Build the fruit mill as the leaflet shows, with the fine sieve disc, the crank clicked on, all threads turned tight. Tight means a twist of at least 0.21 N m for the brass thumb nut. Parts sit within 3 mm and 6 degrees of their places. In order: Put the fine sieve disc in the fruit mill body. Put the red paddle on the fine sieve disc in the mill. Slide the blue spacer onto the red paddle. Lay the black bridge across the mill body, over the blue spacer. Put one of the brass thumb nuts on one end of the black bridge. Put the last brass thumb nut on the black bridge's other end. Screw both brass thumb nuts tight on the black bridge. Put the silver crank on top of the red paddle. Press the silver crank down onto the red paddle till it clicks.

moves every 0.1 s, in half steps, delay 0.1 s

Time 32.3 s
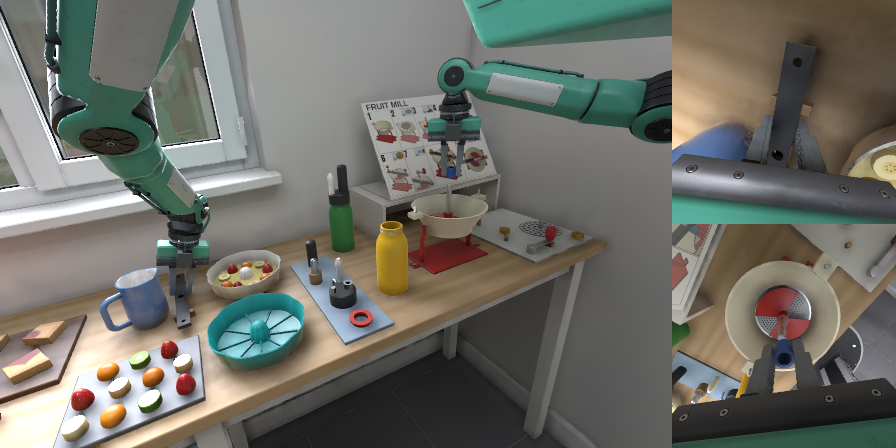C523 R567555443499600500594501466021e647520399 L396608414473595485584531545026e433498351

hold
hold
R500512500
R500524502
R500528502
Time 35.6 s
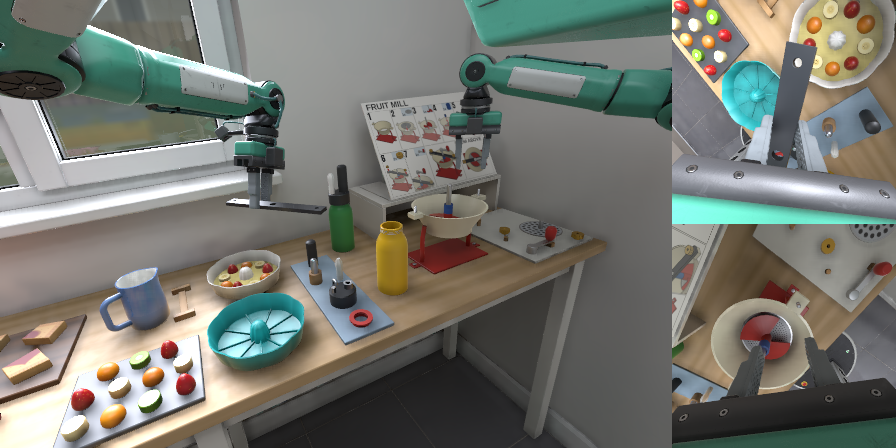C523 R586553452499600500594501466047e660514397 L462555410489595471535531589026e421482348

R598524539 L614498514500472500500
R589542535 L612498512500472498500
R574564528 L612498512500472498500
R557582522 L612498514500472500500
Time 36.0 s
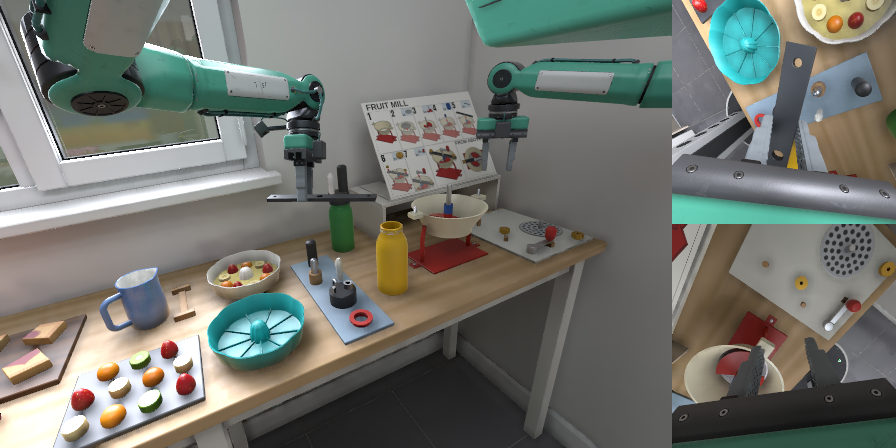C523 R605562460499600499594501466047e671511393 L486555413495595470516531594026e431488358

R543594517 L612498514500472500500
R534598513 L610498513500472498500
R529598510 L610498513500472498500
R527590508 L610498513500472498500
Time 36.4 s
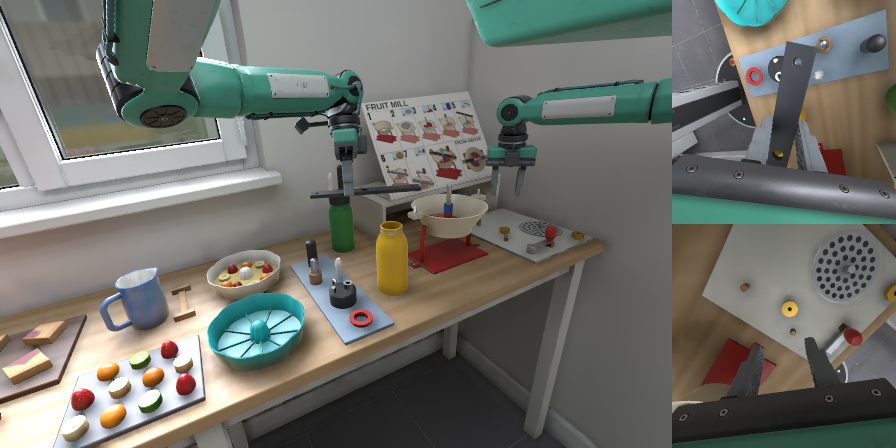C523 R614585464499600499594501467047e670515390 L512555417502595469494531595026e443494367

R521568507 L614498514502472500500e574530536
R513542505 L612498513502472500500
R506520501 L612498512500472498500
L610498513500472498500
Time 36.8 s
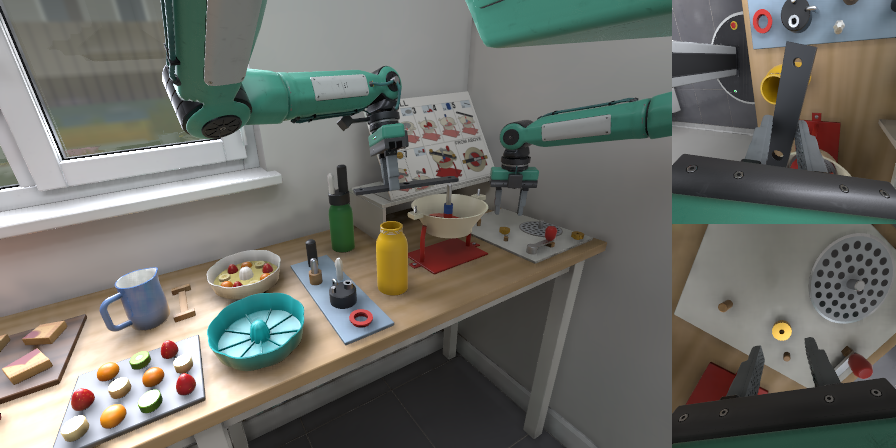C523 R617594465499600500594501466047e667517389 L533555420508595470477531592026e459499375

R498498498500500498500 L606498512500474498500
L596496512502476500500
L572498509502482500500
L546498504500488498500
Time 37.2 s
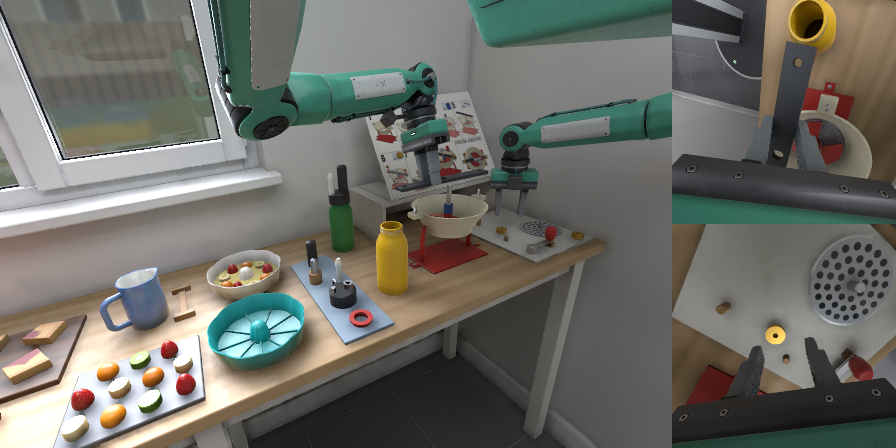C523 R617594465500600500594500466047e667517389 L554555423512595472460531587026e474501380

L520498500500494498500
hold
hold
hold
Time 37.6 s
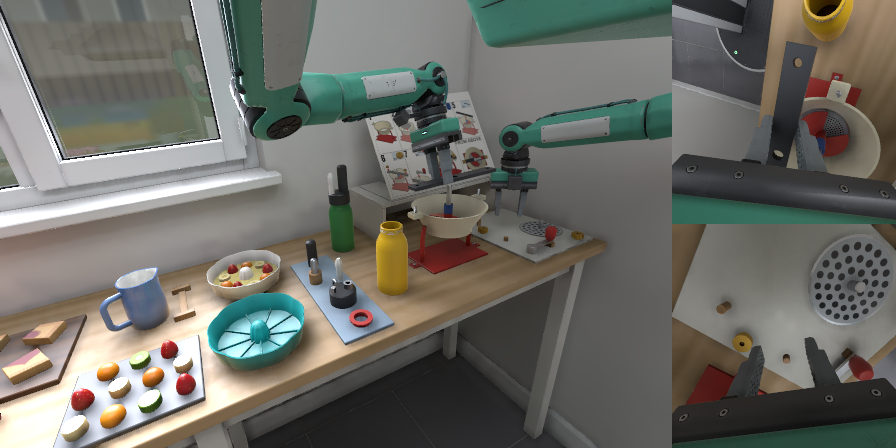C523 R617594465500600500594500466047e667517389 L556555423514595472459531586026e476502380

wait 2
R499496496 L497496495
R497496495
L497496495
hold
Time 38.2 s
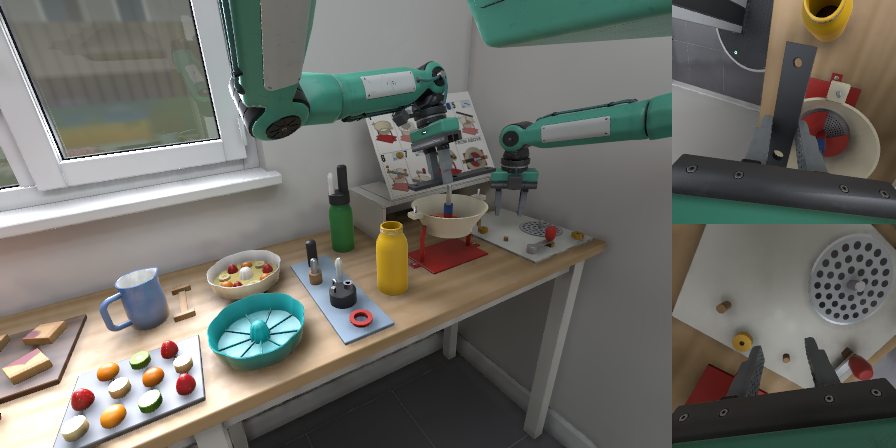C523 R617594464500600500594500466047e667517389 L556555423514595472459531586026e475502380

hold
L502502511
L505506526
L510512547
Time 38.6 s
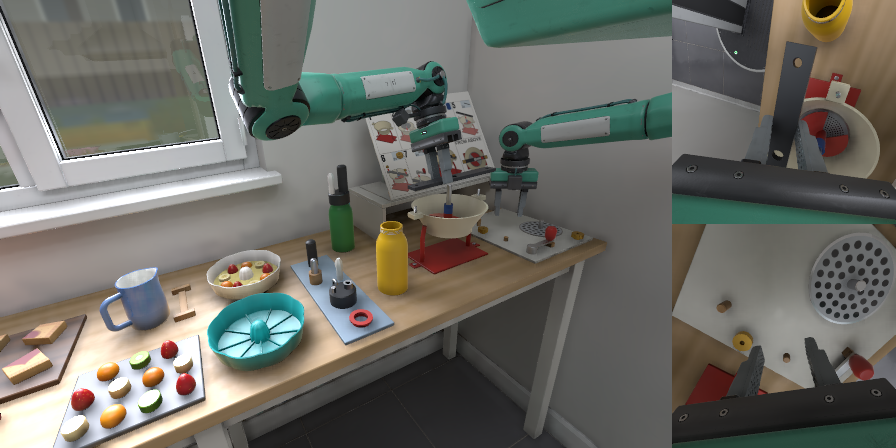C523 R617594464500600500594500466047e667517389 L556555425514595472459531586026e477501381

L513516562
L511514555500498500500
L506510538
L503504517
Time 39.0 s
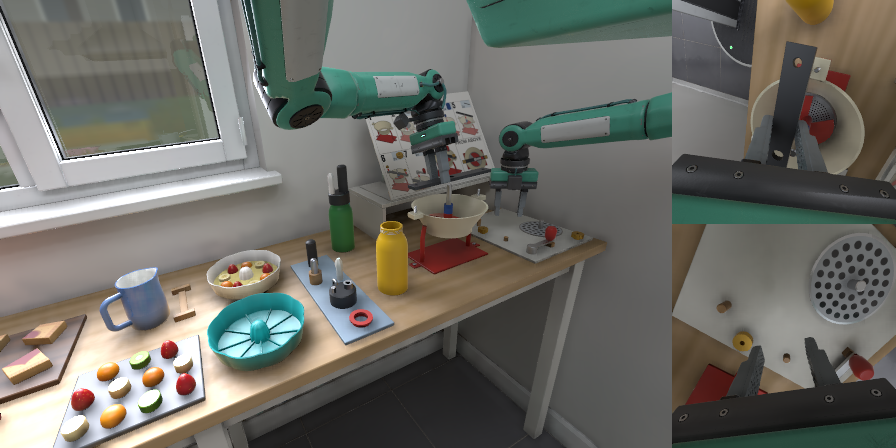C523 R617594465500600500594500466047e667517389 L559559437514595472458531585026e487498386

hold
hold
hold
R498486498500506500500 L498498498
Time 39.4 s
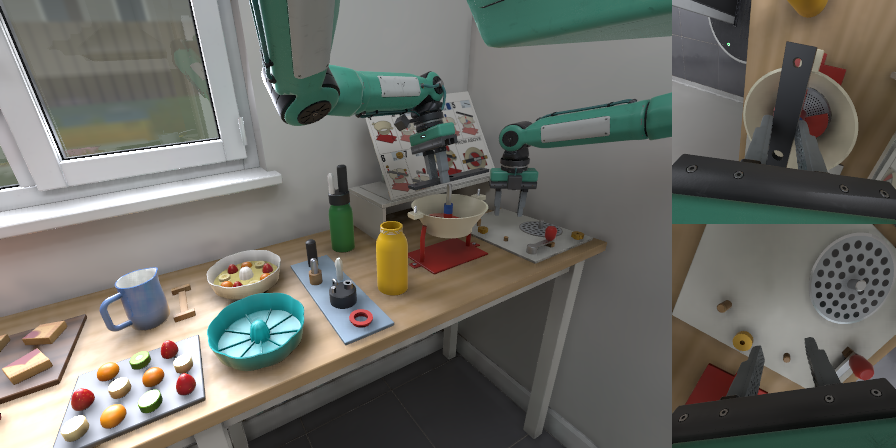C523 R616594464500600500594500466047e667517389 L559559438514595472458531585026e487497386

R498470498500514502500
R494452499497526503500e507490508
R490440500495534503500
R481436504495536503500
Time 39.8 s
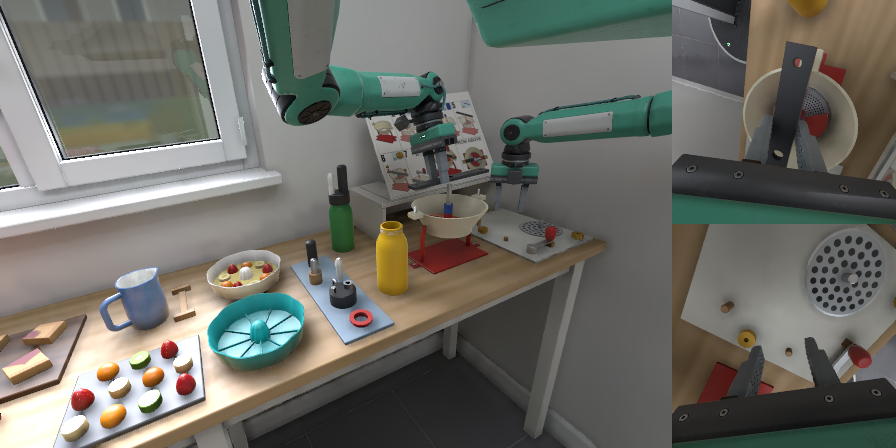C523 R616587465498600498589501454047e669515390 L559559438514595472458531585026e487497386

R470444506495536503500
R459466510495534503500 L496504499
R452488512497534503500 L496512499500502498500
R455518509497534503500 L498516498
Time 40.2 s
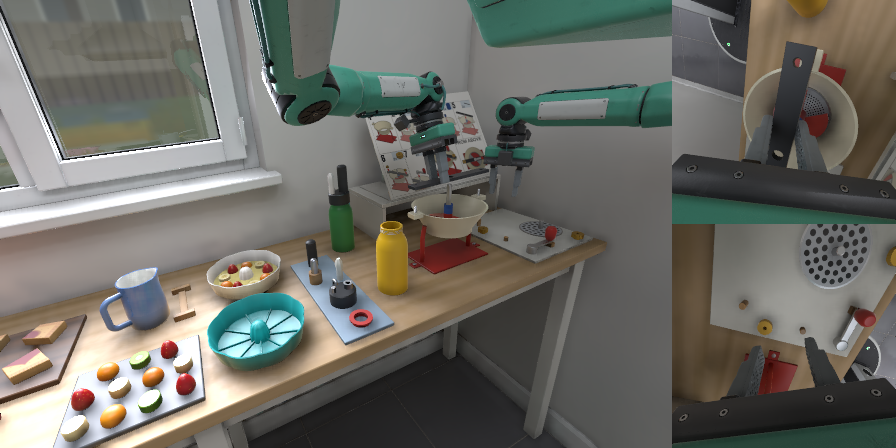C523 R608578467494600496572501430047e663517392 L559560438514595472459531586026e487498386

R464538507495534503500 L498518498
R474554505495536503500 L498524498
R483558503497536503500 L498532498
R492548498497530503500 L501532496
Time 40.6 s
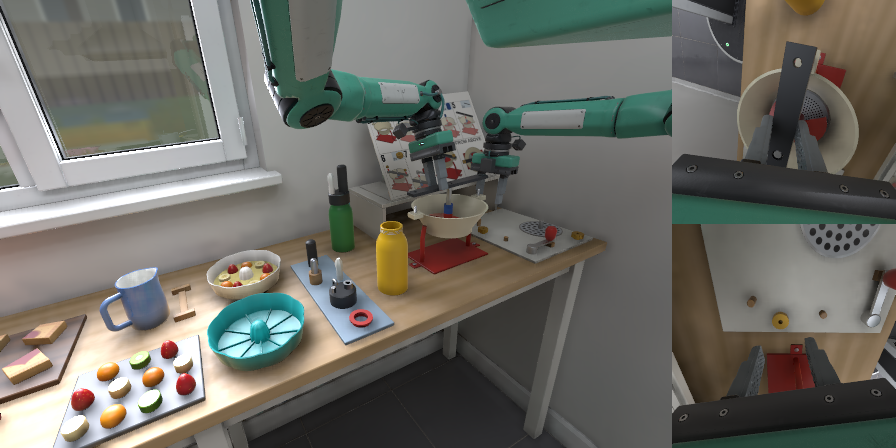C523 R603587469491599494554500416047e655522392 L559565438514595472459531586026e489499385

R497534497498520502500 L499528496
R498516498500510500500 L499522496e516512493
L497520497
L497518497
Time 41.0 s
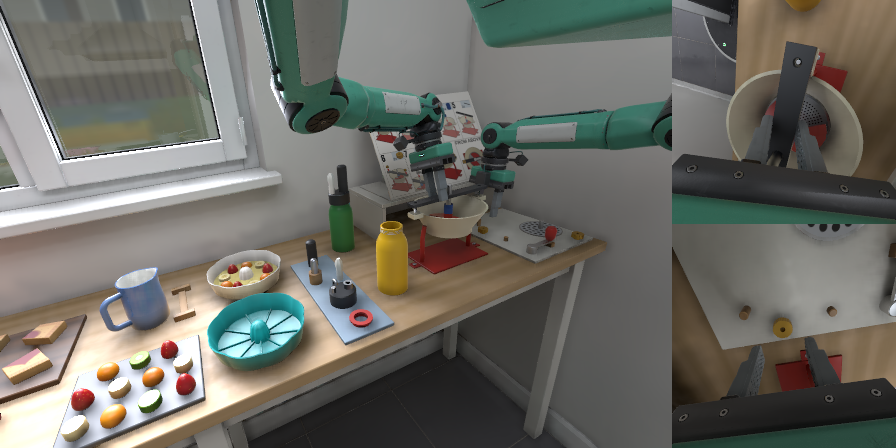C523 R602594469489599494543499410047e652523391 L559572438514595472459531586026e491502384

L497518497
L497512495
L499502496
hold
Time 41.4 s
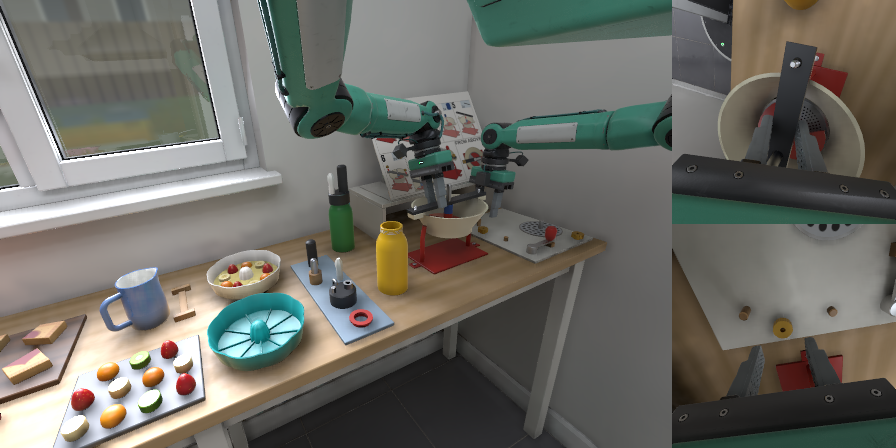C523 R602594469489599494543500410047e652523391 L558575438514595472459531586026e492502383

hold
R498510498 L498498498500498500520
R498526498502502500500 L498496498
R498546498 L498482498
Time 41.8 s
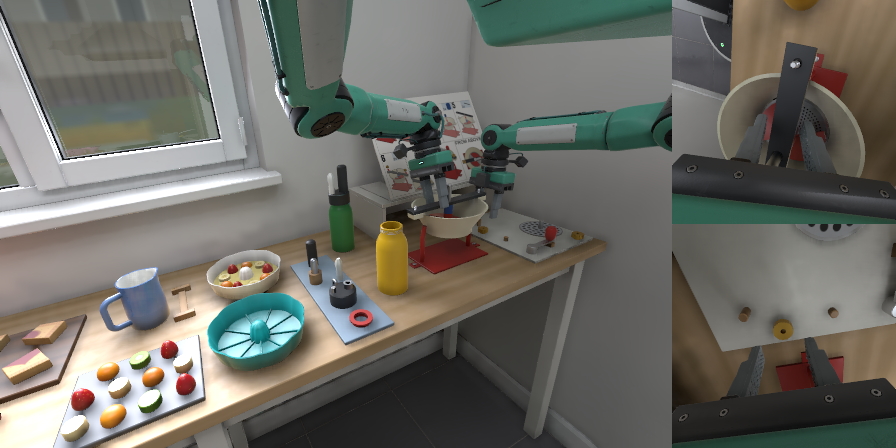C523 R602596469489599495543500410047e651524391 L558574438514595472459531586046e492502383

R498556498 L498464498
R497550497 L497440495
R498532498500500500460 L491426492
R498514498502500500460 L474432478504500501500
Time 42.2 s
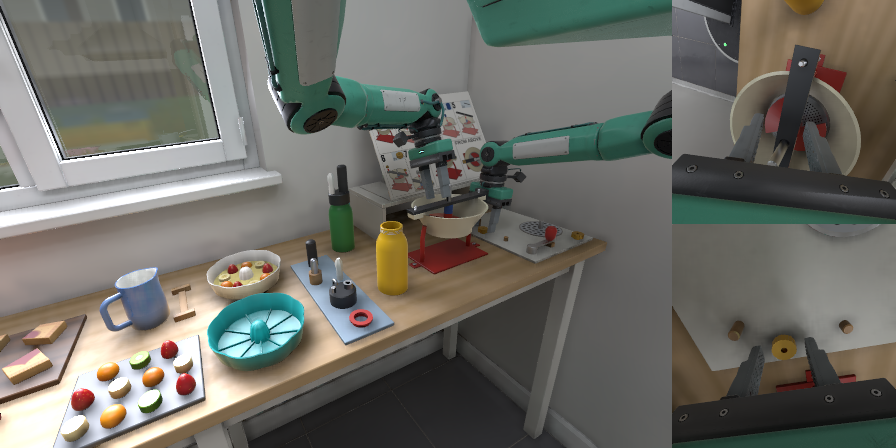C523 R602607469489599495542500409041e647525391 L558564438514595472458531586046e487499385

R498502498502500500460 L453452461507500504500
L432466445511500504500
L421470438511500504500e402508461
L418472434511500506500e403504455
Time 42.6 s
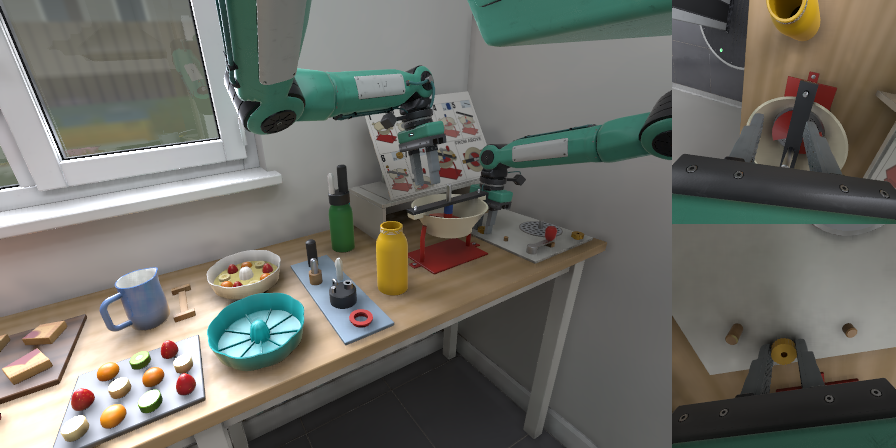C523 R602607469488599495542501409027e647525391 L545555428511597480458523588046e468500379

L418472434513500507500e408498452
L418472434513500507500e408492450
L416470433511500506500e411488446
L416470433511500506500
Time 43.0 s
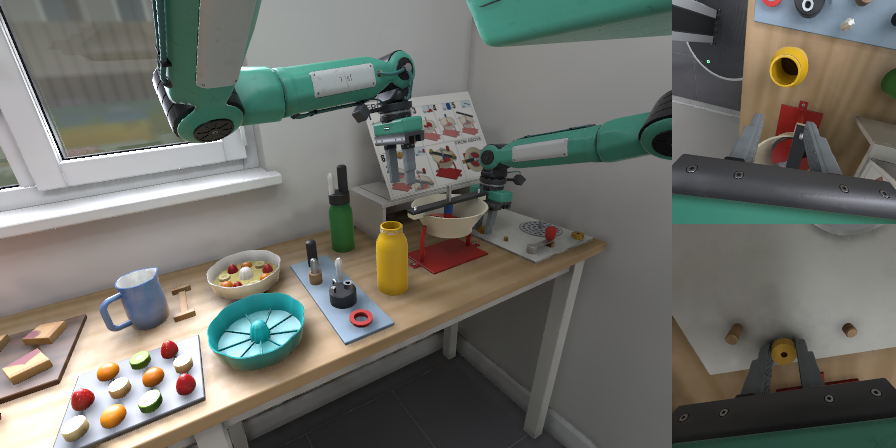C523 R602607469488599495542501409027e647526391 L528549414506599489457513589046e448499368

L418470434513500507500
L420472434513500507500
L425474439511500506500
L444480455507500506500
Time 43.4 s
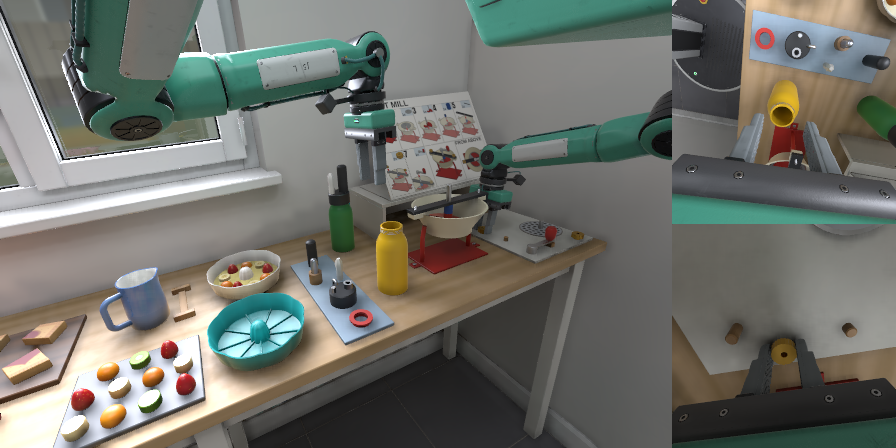C523 R602607469488599495542501409027e647525391 L512543401502600499456502590046e431494354

L465488470503500505500
L484494486
hold
hold
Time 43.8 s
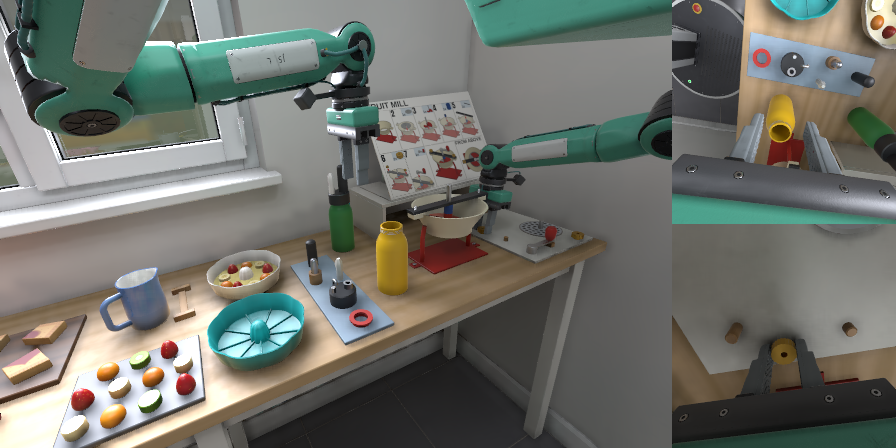C523 R601607469488599495542501409027e647525391 L507542398500600500456500590046e427492350

hold
L501498496
hold
R500490498
R500476498
R500452498500498500500e519488508
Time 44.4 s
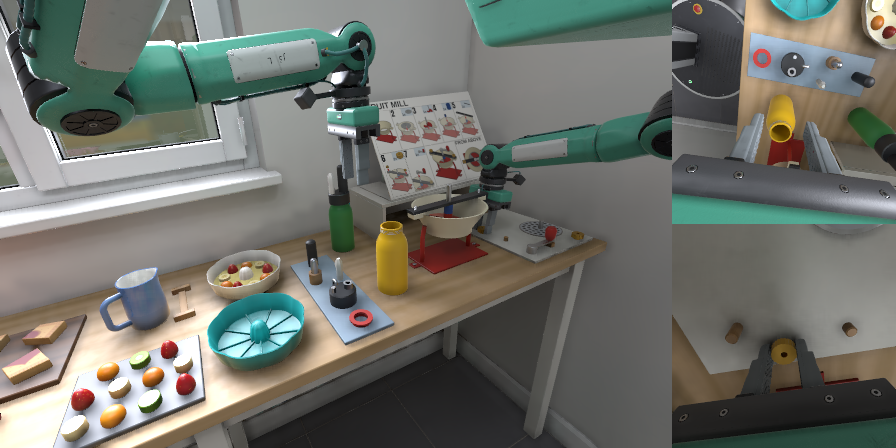C523 R602606469489599495542501409027e648525391 L507542397500600500456500590046e427492350

R501424496500492500500
R502402498500486500500
R501394496498482500500
R500392498498480500500
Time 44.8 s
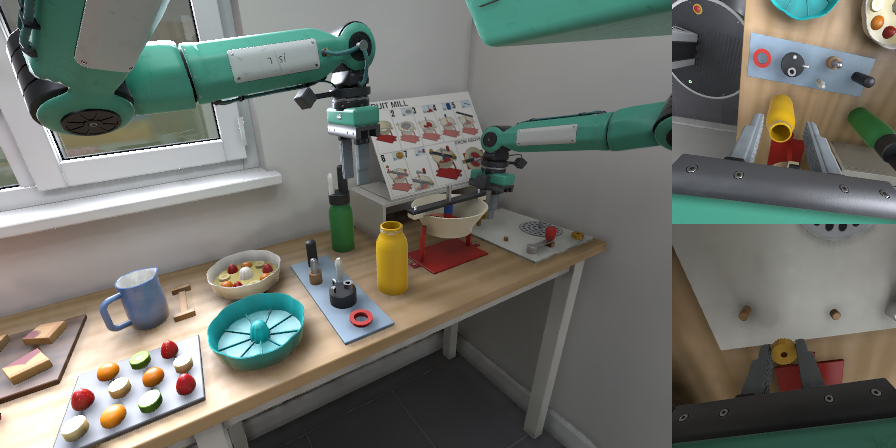C523 R602590469489599495549501413027e655521392 L507542397500600500456500590046e427492350

R500392498500478500500
R497392495500478500500
R490394490500478500500
R472404478498478500500e505476526
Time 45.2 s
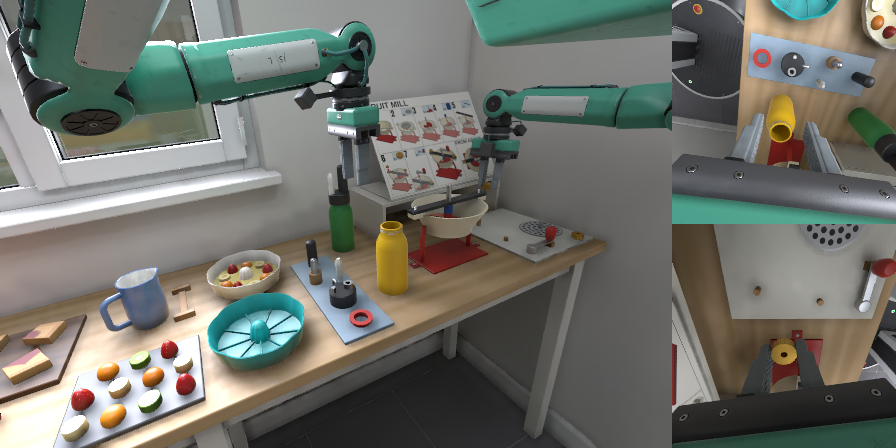C523 R601568468490599493562501421027e660516395 L507542398500600500456500590046e427492350

R448422464498478500500
R428448452500478500500
R417472446500478502500
R410488442500478502500
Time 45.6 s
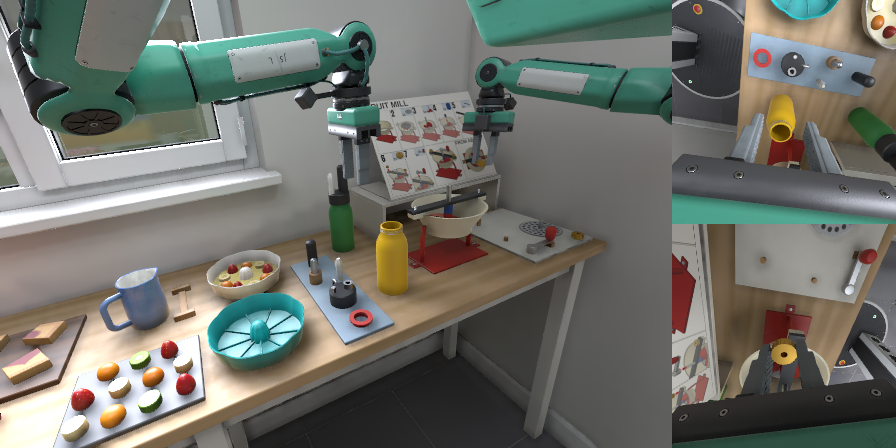C523 R590554461491599492574501432027e656516398 L507542397500600500456500590046e427492350

R408494442500478500500
R411498440500478500500e450510512
R412502442500478500500e461496522
R412506442500478500500e457496521
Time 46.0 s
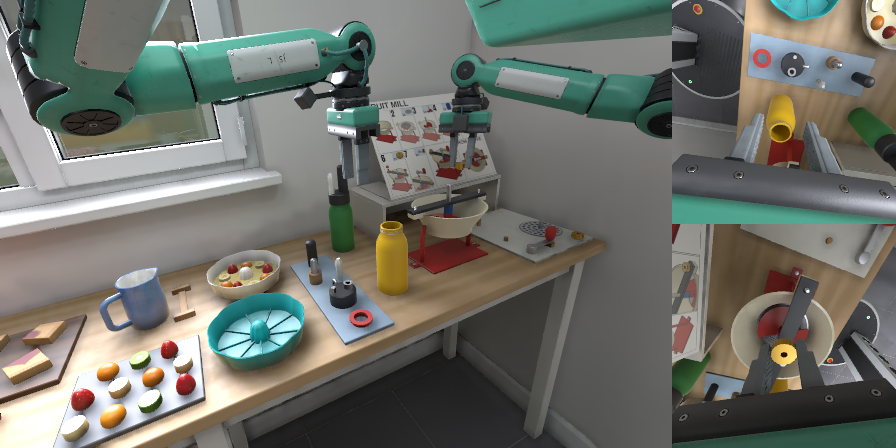C523 R571553449493599490584501445027e647518401 L507542397500600500456500590046e427492350

R412510441500478500500e445506511
R416516443500478502500e440512504
R419520446500480502500
R434518455500484500500
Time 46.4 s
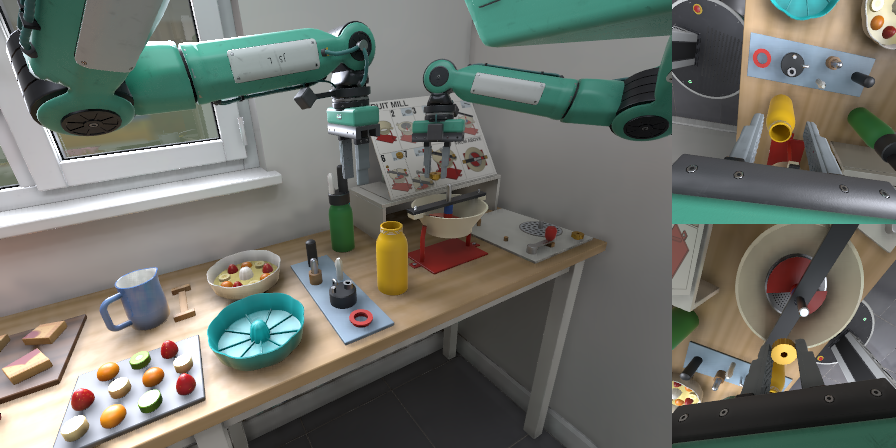C523 R550557436494599489592501461027e635520402 L507542397500600500456500590046e427492350

R456514468500488500500
R477508483
hold
hold
